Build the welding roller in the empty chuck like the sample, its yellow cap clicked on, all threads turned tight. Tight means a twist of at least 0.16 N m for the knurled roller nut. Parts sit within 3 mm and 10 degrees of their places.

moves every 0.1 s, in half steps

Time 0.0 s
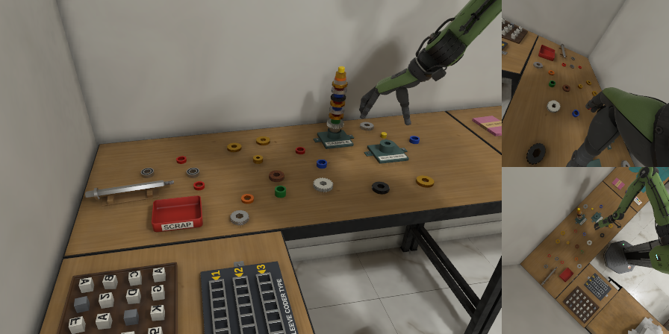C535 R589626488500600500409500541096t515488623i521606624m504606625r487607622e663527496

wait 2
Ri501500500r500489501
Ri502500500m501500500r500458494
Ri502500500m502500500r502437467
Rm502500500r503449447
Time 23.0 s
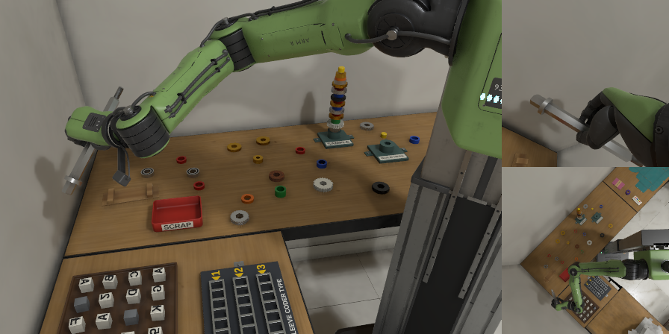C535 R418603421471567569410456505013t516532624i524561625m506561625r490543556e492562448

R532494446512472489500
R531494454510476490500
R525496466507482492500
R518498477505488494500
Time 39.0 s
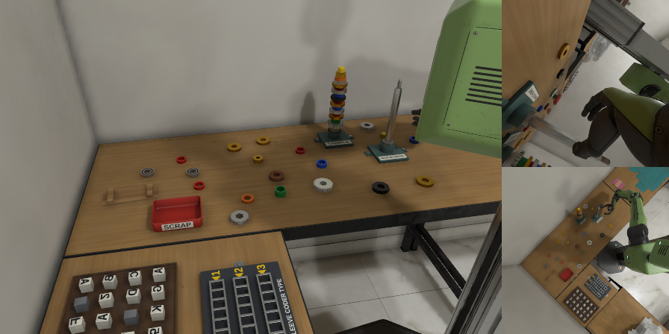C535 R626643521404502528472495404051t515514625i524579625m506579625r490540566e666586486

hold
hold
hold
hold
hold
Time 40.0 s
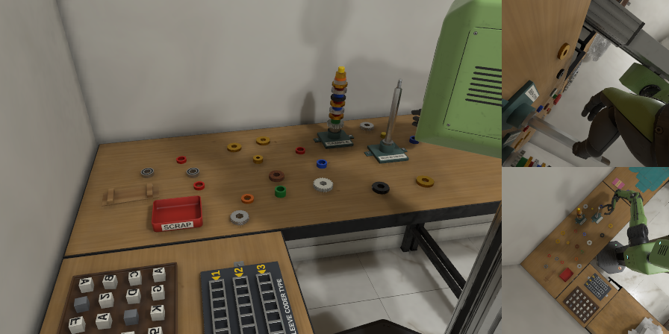C535 R626643521404502528472495404051t515514625i524579625m506579625r490540566e666586486

hold
Ri500502501m500499500
Rt500493501i498509502m499488495
Rt500484501i495518501m499474479
Rt500478499i494521498m500469461
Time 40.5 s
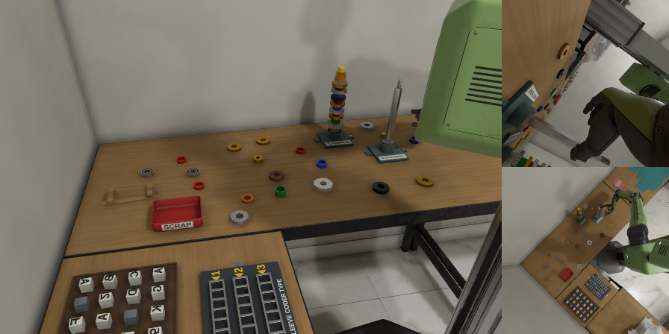C535 R626643521404502528472495404059t515502626i521594627m505559611r490540566e666586486

Rt500481497i493516496m501477461
Ri496508497m501491472
hold
Rm500500494
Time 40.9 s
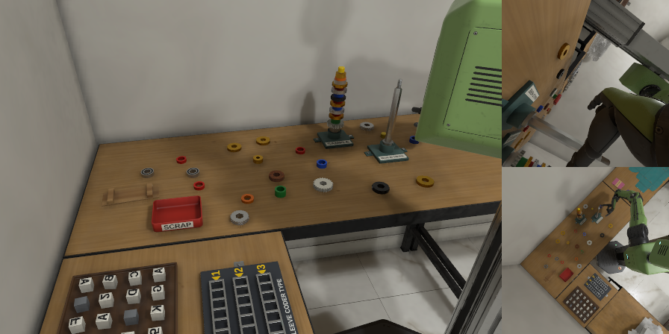C535 R626643521404502528472495404071t515488623i516605623m506544576r490540566e666586486

hold
R505502504500502500500t500511502i500488502
R529508515499512496500t500516501i500481497
R548516524494520492500t500516498i500483495
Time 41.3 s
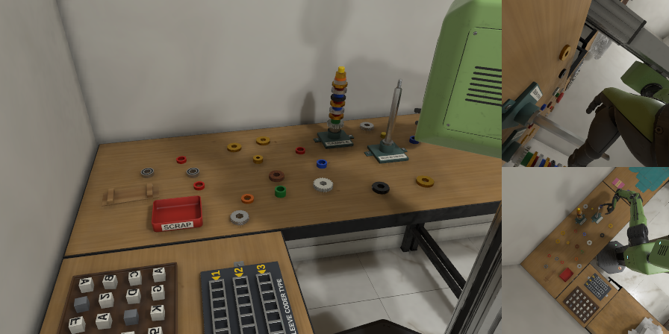C535 R628643522405504532468495405057t515497624i515593625m506544574r490540566e666587486

R548528514486520485500t500512492i500488487
R529538495480516480500t500511485i499496492
R491544474478504477500t500503495i500496492
R453546455478494477500t500503493
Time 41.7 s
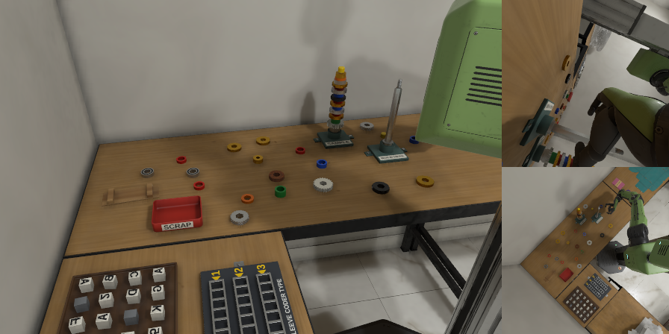C535 R632653521411523538458487410036t515511614i515581612m506544574r490540566e667589483

R433542441479492478500t500503498i501497498
R427538433481494482500t500502496i500500499
R423532425482496483500i500501500
R422526421482498483500
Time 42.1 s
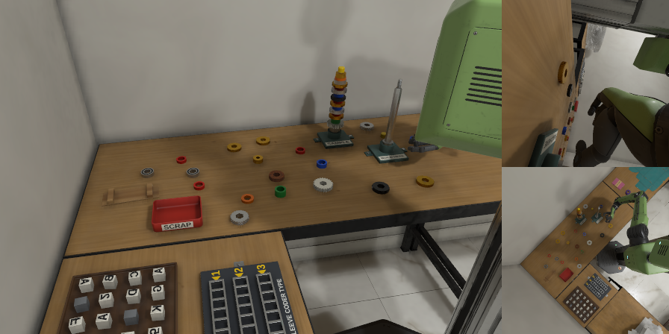C535 R619661508413538532459481411033t516513610i516580610m506544574r490540566e672582482

R421520419485500484500t500500499
R421514419485502484500
R418506422485506484500
R416500426485512484500
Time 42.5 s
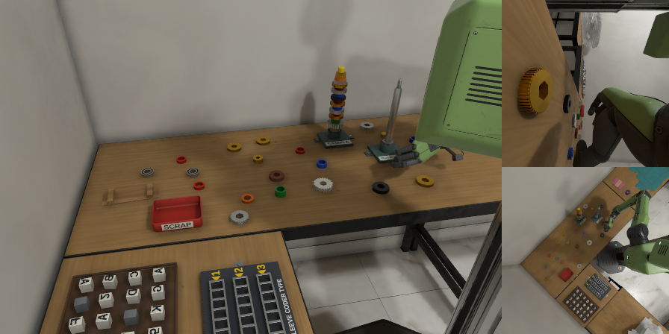C535 R600665489420553529453476415033t516514609i516580610m506544574r490540566e675578480

R415496434485516484500
R416490446486520485500
R417486463488524487500
R420484478488528487500
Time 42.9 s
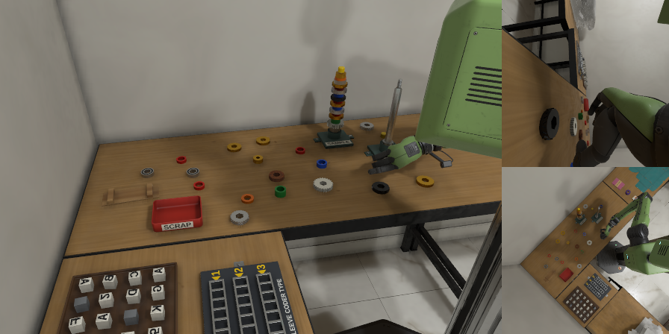C535 R582663479432564536437474427033t516514609i516580610m506544574r490540566e676581475

R424484492486532488500
R430484503487536492500
R435484514486536495500
R441486522488536497500
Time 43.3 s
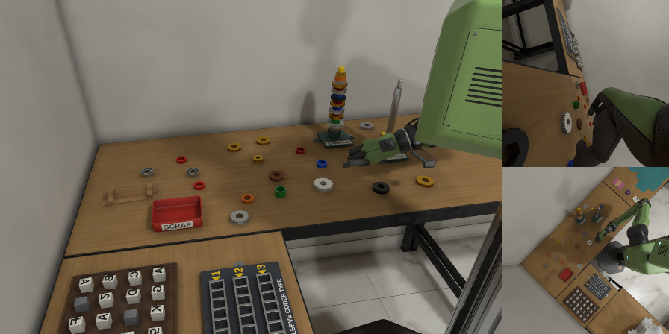C535 R568660481446572545419472448033t516514609i516580610m506544574r490540566e675591468

R443488528484536499500
R445492529484536502500
R446494531484534505500
R445496529483534508500
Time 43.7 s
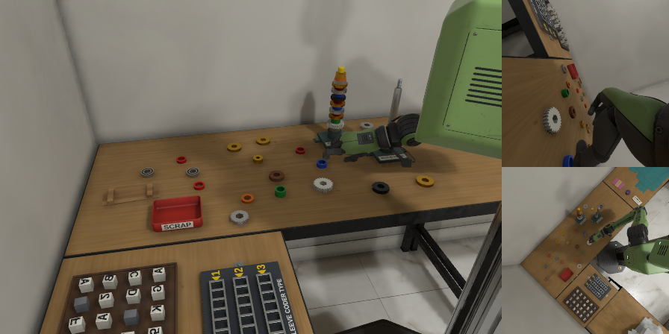C535 R557658488457576548410465475033t516514609i516580610m506544574r490540566e669604461

R442496529480532510500
R441498527480530513500
R437500525479528516500
R430500523478526517500
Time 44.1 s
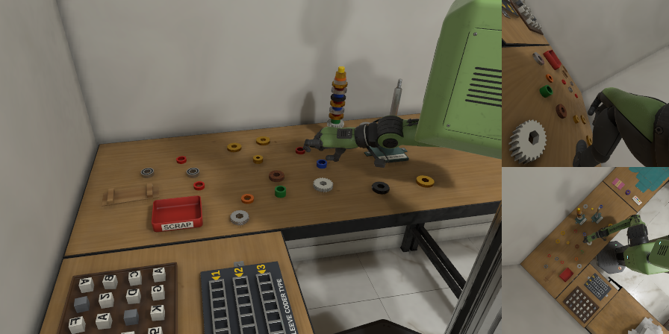C535 R544658493460580545411454501033t516514609i516580610m506544574r490540566e657617453

R424498519477524520500
R420500518476522521500
R415502517474520522500
R412502519472520519500
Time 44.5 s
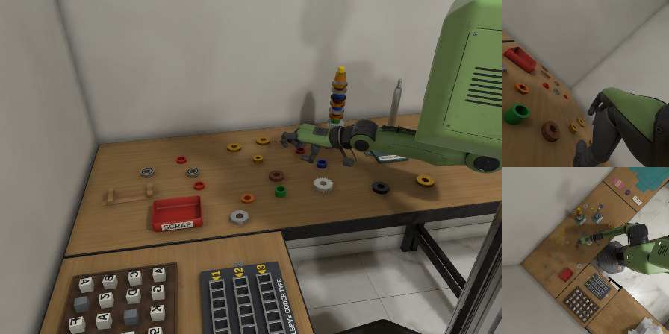C535 R526659497454581537421444524033t516514609i516580610m506544574r490540566e638628447

R411504522470520513500
R414504525468520507500
R419504526467518503500
R421502525467518500500
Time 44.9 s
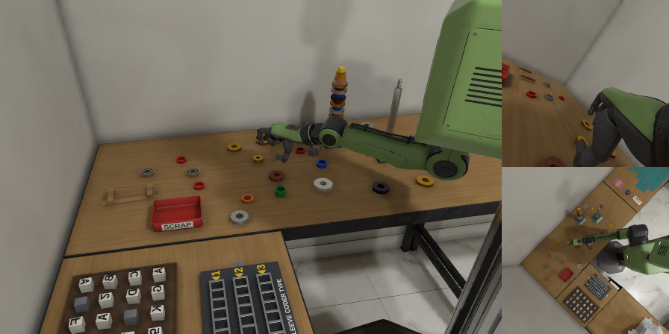C535 R508660502455586524429449548033t516514609i516580610m506544574r490540566e617633448

R424500522466518498500
R423496518466518498500
R424494515466516498500
R423492511466516498500
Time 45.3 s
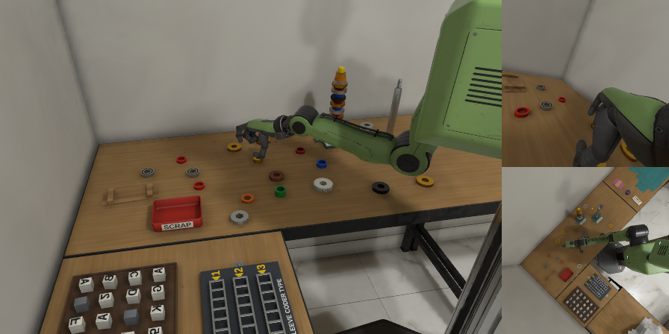C535 R494660505457590509434463566033t516514609i516580610m506544574r490540566e597632452

R420490510464516499500
R418490507464518499500
R418490507466518501500
R418492504467518503500
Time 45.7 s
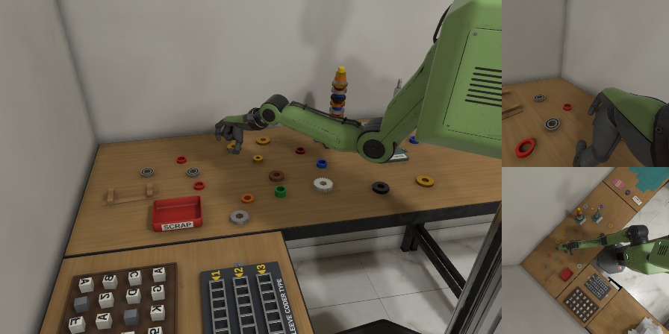C535 R474657506457589488445485582033t516514609i516580610m506544574r490540566e577626457

R428496504471516502500
R438500504475514504500
R455502504482512503500
R470502503488508501500
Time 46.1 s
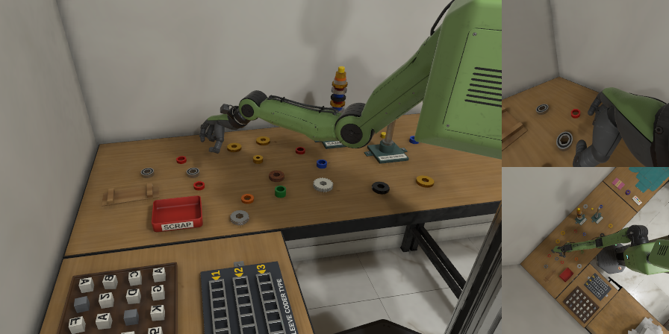C535 R463657506454586478453497588033t516514609i516580610m506544574r490540566e563617461

R486500501493504500500
hold
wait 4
R501500502
hold
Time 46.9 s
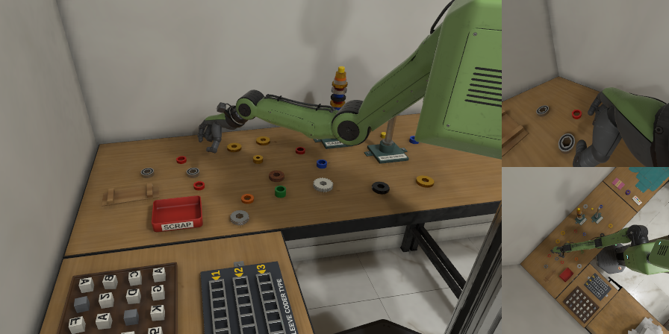C535 R461657506453585477455500589033t516514609i516580610m506544574r490540566e561616462

hold
hold
R500506500
R500520500e500518500
R500536500e500536500
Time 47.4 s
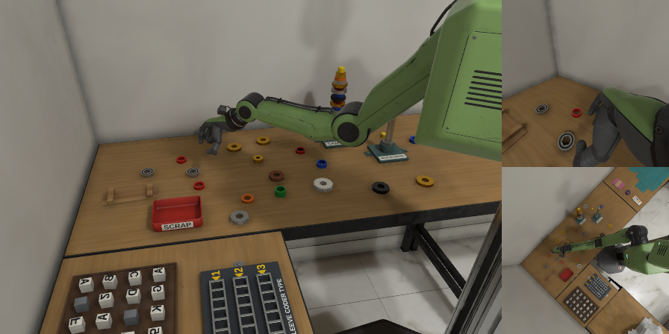C535 R461661506453585477455500589033t516514609i516580610m506544574r490540566e561617462

R500546500500500500500e500546500
R498546501e500544500
R500538500e500544500
R500524500e500532500
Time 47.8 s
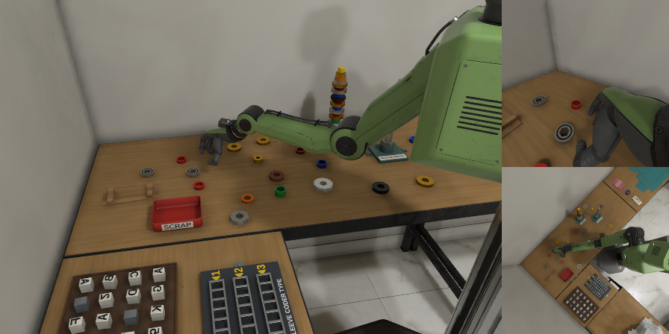C535 R461669506453585477455500589033t516514609i516580610m506544574r490540566e561626462

hold
hold
hold
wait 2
R500500500
